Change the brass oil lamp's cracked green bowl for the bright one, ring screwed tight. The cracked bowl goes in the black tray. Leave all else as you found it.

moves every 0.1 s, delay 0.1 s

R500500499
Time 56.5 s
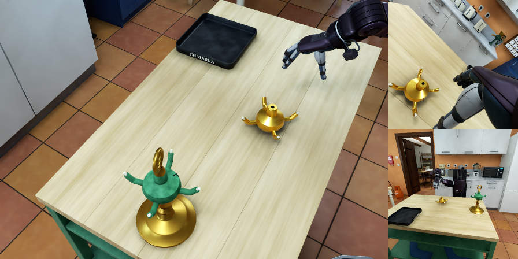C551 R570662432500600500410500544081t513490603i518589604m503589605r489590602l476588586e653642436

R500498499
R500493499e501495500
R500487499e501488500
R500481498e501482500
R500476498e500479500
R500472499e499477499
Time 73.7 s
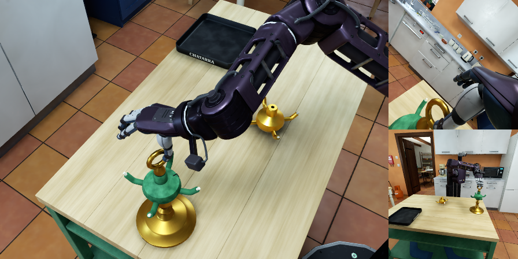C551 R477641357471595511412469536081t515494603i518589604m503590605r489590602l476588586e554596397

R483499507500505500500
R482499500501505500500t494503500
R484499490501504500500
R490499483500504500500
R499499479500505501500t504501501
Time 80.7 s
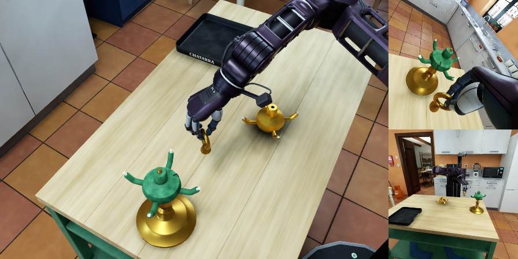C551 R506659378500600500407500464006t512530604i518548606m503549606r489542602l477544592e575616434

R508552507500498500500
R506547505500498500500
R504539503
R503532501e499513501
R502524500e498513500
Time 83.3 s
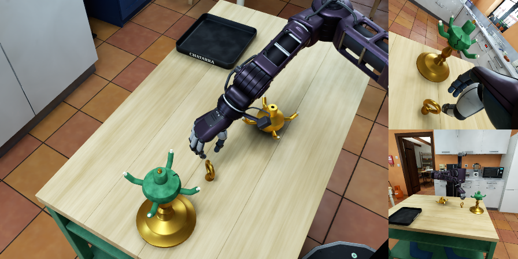C551 R509677381500600500408500460030t513518605i518561606m504560606r489558602l477559592e578626438

R489447486l500506500e487477488
R481453477l500504500
R473462467r500501500
R468471461
R465478458
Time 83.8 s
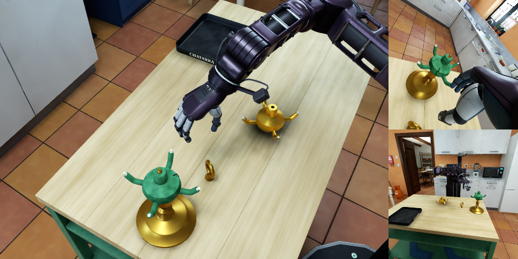C551 R502652373500600500408500460048t513509605i518569605m504569606r489570602l477571592e570615430

R466484459500500501500
R469490463e474487461
R474497469
R483505479
R491512488
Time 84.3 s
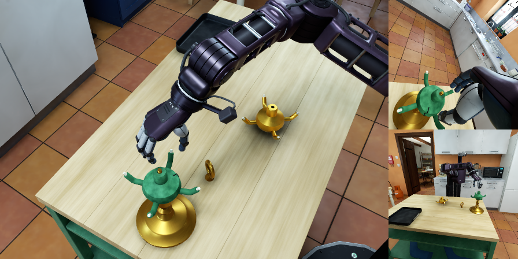C551 R486645354501600500408501460048t513509605i518569605m504569606r489570602l477571592e555607410

R497511496
hold
hold
hold
hold
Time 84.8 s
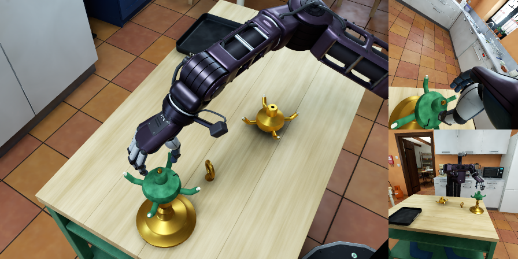C551 R483648351500600500408500460048t513509605i518569605m504569606r489570602l477571592e553609407

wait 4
R502511499
R502522499
R502526499
R501520500
R502511499
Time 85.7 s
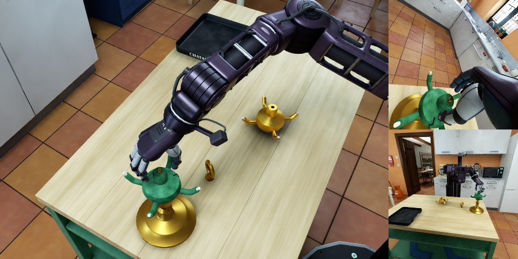C551 R483655351500600500408500460048t513509605i518569605m504569606r489570602l477571592e553611408

R502504499
hold
Rt500505500i500495500m500494500r500495500l500496500
hold
Rt500505500i500495500m500494500r500495500l500496500
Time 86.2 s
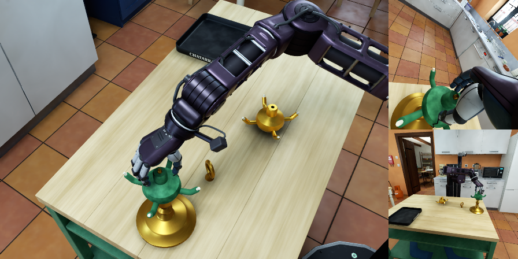C551 R483658351500600500408500460046t513510605i518568605m504568606r489569602l477570592e552613409

Rt500504500i500495500m500494500r500495500l500496500
Rt500504500i500495500m500494500r500495500l500496500
Rt500504500i500495500m500494500r500495500l500496500
Rt500505500i500495500m500494500r500495500l500496500
Rt500505500i500495500m500499499r500495500l500496500
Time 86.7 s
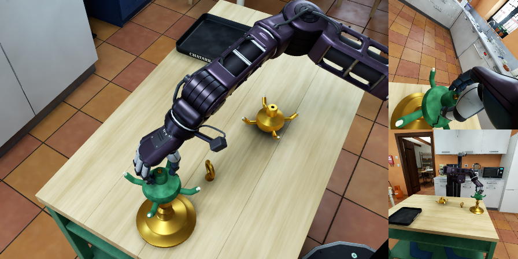C551 R483658351500600500408500460030t513517605i518560605m504558606r489561602l477563592e552613409

Rt500505500i500494500r500495500l500495500
Rt500501500i500498500m500498499r500494500l500494500
Rt501511497i499494498m500493498r500494500l500492500
Rt502521493i499489496m500491498
Rt502522492i499488496
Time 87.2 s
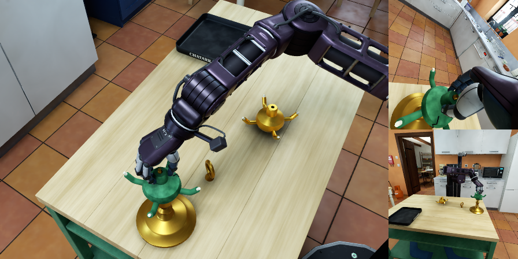C551 R483658351500600500408500460023t513521605i518556606m504557605r489552602l476555592e552613409

Ri500487496m500491497r500498500
Rr500499500
Rt501520493
hold
hold
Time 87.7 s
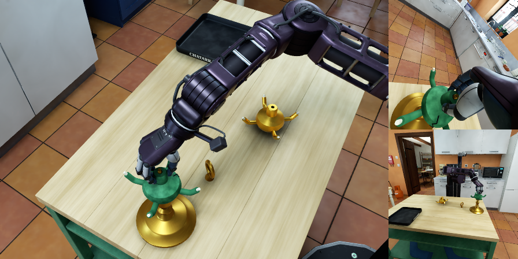C551 R483658351500600500408500460021t513523604i518556605m503555605r489549602l476551592e552613409

hold
hold
R502498498
hold
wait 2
R502490499
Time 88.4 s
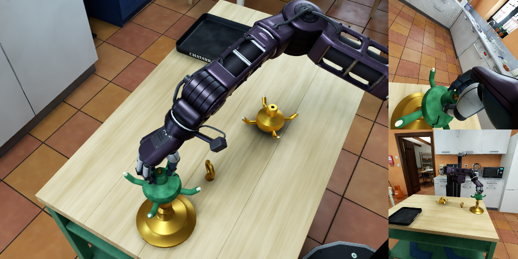C551 R483658351500600500408500460021t513523604i518556605m503555605r489549602l476551592e552613409

R502482499
R502471499t502522492i499486495e502487497
R502465499t502523492i499485495m501491497e502484495
R502462499t503526490i498484494e503484495
R502462499t503529488i498482494m501489496e502486494
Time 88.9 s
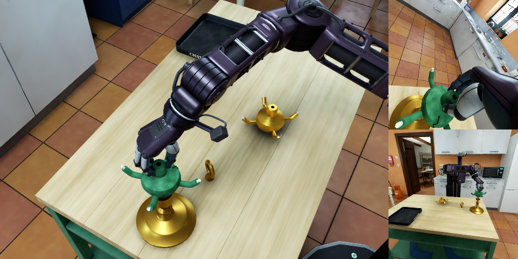C551 R483649351500600500408500460021t512523604i519556605m503555606r489549602l476551592e553609408

R501464499e502487493
R502465501e502487494
R503470513500503500500e505490502
R505477527500506500500e510494513
R506493543500510500500e515501524
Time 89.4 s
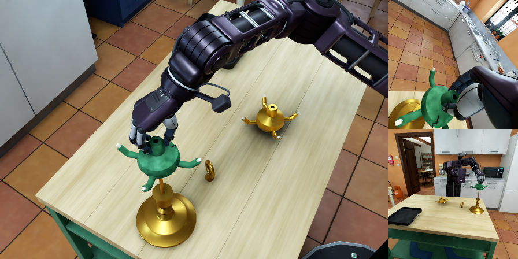C551 R483632353500600500408500461020t513523604i517556606m503556606r489549602l476551592e555602406

R507505553500512500500e518508532
R507516557501513500500e519514534
R507519556501513500500e520516533
R508521554500512500500e520517530
R508521553500512500500e520517527
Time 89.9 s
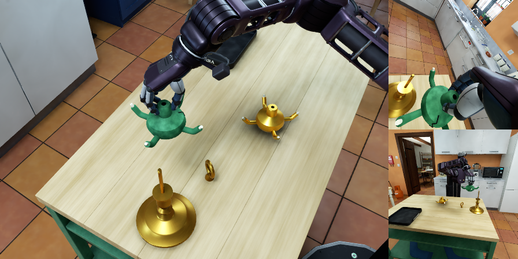C551 R486636378500600500402500480020t513523604i517557606m503556606r489549602l476551592e563606420

R508522554500512500500e520518525
R507522554501512500500e519518522
R507522554501512500500e519518520
R507522553500512500500e517517517
R507522554500513500500e517515515
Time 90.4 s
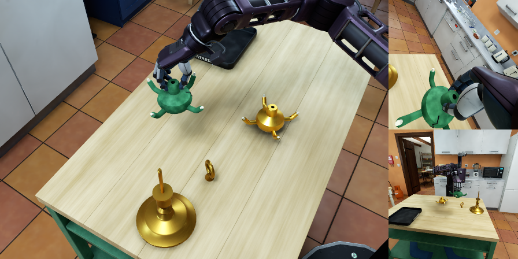C551 R489648405500600500400500500020t513523604i517557606m503556606r489549602l476551592e573615432

R507522555500513500500
R507522554501512500500
R507521553501512500500
R507521554501512500500
R507521554500512500500
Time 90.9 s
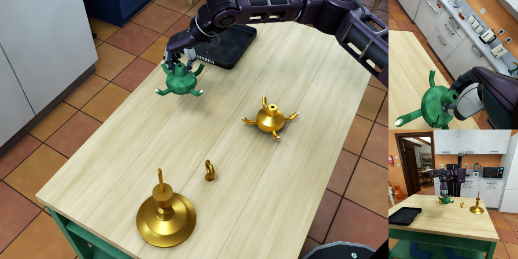C551 R491660433500600500402500522020t513523604i517557606m503556606r489549602l476551592e581623439

R507521552500512500500t503527489i500481493
R507521550500512500500
R506518545501511500500
R505515539501509500500
R504511529501507501500
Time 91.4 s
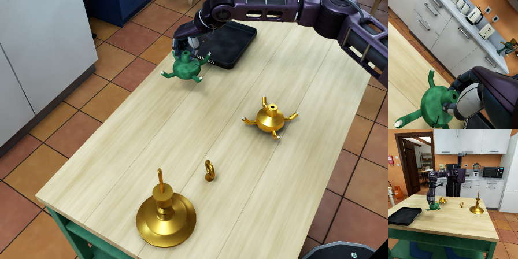C551 R494671459501600499409501541020t513523604i518556606m503555606r489549602l476551592e582627440

R503508521501505501500
R502503512
hold
hold
hold
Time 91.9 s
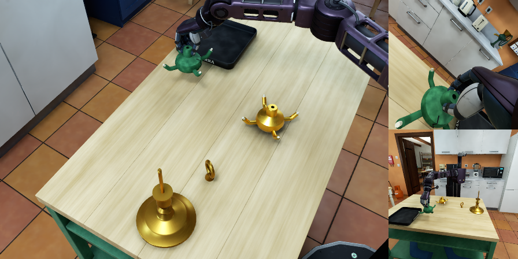C551 R495675469500600500412500547020t513523604i518556605m503555606r489549602l476551592e580628439

hold
hold
B496496502
B489490504
B480482507
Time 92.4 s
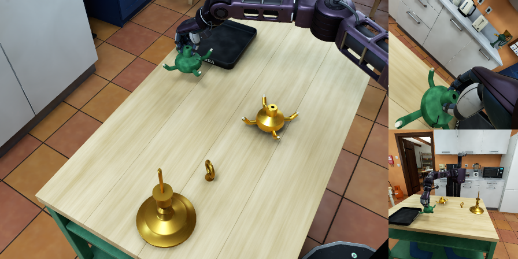C551 R495675469500600500412500547020t513523604i518556605m503555606r489549602l476551592e581628440

B473475509
B466468511
B460463514
B456459515
B453455516
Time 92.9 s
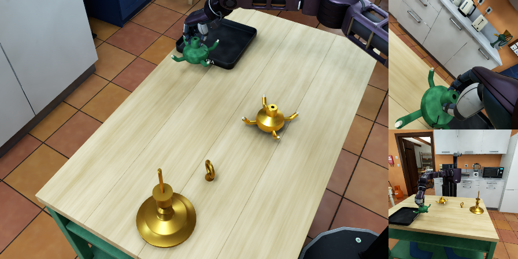C551 R501675481500600500410500544020t513523604i518556605m503555606r489549602l476551592e588628455

B450453517
B449452518
B449452518
B452455517
B455458516
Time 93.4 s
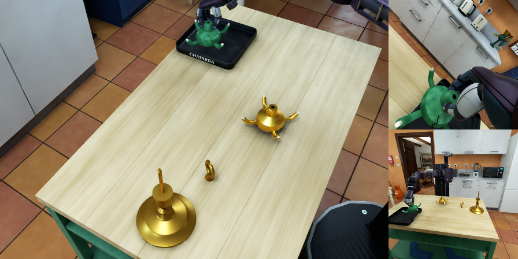C551 R512675502500600500408500538020t513523604i518556605m503555606r489549602l476551592e600628481

B460463514
B466468512
B473475509
B480481507
B488488504
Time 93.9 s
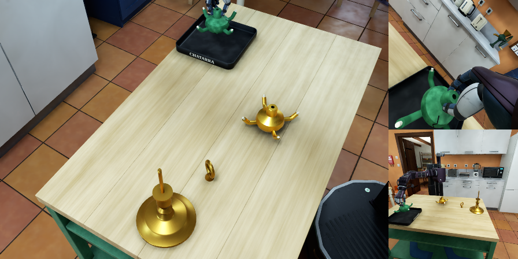C551 R519675519500600500406500534020t513523604i518556605m503555606r489549602l476551592e608628501

hold
Rt504527489i498480492
hold
hold
hold
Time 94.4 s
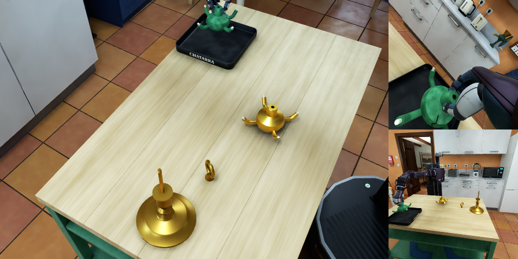C551 R519675520500600500406500533020t513523604i517556605m503555606r489549602l476551592e609628505

hold
hold
hold
R501508495501500500500t501528489i500481493
R501518493502500501500
